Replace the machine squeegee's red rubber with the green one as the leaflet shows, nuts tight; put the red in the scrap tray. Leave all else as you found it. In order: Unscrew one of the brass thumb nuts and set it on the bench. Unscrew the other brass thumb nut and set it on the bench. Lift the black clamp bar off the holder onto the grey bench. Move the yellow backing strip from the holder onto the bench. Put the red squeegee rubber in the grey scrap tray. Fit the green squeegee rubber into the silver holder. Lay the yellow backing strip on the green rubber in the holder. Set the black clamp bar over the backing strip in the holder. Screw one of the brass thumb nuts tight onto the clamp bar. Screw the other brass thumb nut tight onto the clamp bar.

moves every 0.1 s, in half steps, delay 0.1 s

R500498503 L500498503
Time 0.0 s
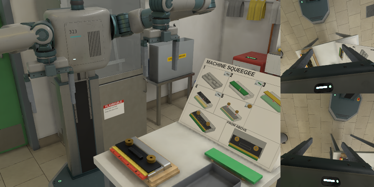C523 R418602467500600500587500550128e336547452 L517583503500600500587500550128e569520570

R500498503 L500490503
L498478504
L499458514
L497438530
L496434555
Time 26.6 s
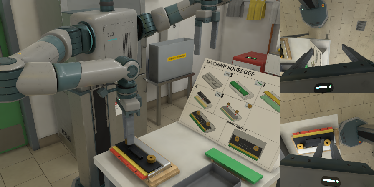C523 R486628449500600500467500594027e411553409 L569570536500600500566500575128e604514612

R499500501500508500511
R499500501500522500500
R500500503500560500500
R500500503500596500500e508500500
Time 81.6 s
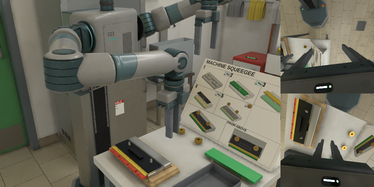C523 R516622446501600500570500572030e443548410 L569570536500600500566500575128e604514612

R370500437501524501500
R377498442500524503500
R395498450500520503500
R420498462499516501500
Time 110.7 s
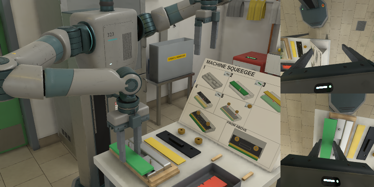C523 R488631431500600500580500560047e406552410 L569570536500600500566500575128e604514612

hold
R500496503
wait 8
R499504501
R499510501
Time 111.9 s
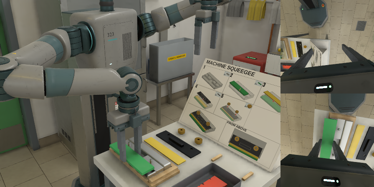C523 R488631431500600500580500560047e407552410 L569570536500600500566500575128e604514612

R500518503
R500520503499500499500
R501518504
R501514504
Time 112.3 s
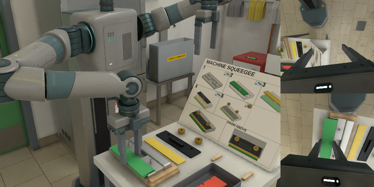C523 R488635431500600500580500560047e407554410 L569570535500600500566500575128e604514612

hold
hold
hold
hold
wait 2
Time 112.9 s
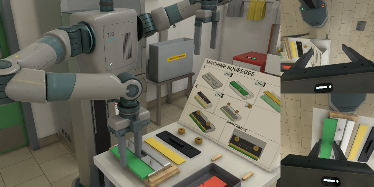C523 R488636431500600500580500560047e407555410 L569570535500600500566500575128e604514612

R500500503499500499510
hold
hold
hold
R500490503
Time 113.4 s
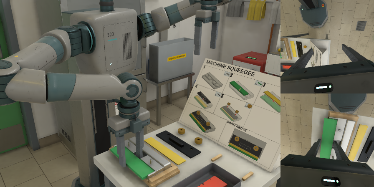C523 R488636431500600500580500560057e407555410 L569570536500600500566500575128e604514612

R500474503
R503454503
R505436506e507470496
R520436517500500500491e527468497
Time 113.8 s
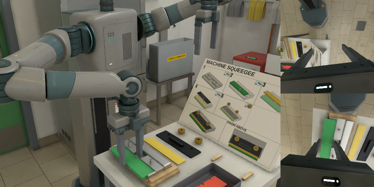C523 R489632431500600500580500560057e407552410 L569570535500600500566500575128e604514612

R544452536
R570474556
R589488568
R600496577
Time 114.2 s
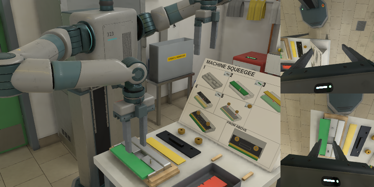C523 R496624437500600500580500560048e419549409 L569570536500600500566500575128e604514612

R602500580e636500504
R591512574e626506510
R574532560e603514512
R549546542
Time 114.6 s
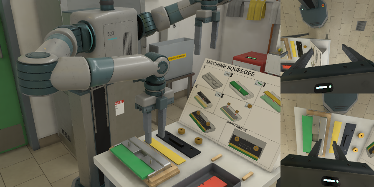C523 R513625449500600500580500560048e440550410 L569570536500600500566500575128e604513612

R529544523
R512532511
R501518504
hold
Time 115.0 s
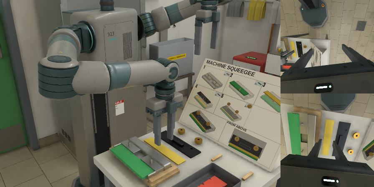C523 R518632453500600500580500560048e445553411 L569570536500600500566500575128e604514612

hold
hold
hold
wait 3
R499510501
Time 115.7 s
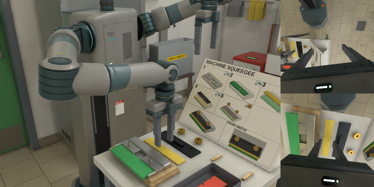C523 R518633453500600500580500560048e445554411 L569570536500600500566500575128e604514612

R497522500
R497534500
R497536500
R499532501
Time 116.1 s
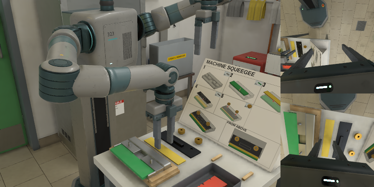C523 R517637453500600500580500560048e445556411 L569570536500600500566500575128e604514612

R499524501
R499514501
hold
hold
